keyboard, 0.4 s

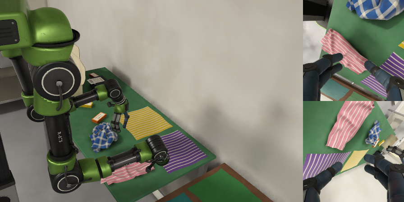R 68 885 966, -30 62 72, -81 -57 16, 42, tips 0 -30 145, 12 29 147, -12 29 146. L -85 884 1162, 4 97 -25, 52 20 83, 42, tips 0 30 146, 12 -29 147, -12 -29 147. Base. Camera 1071, 4 52 85, 100 -9 0

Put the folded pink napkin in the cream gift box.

R> a10 f1 w5 k5 q13 l10 L> d4 f2 s14 i3 e5 l1
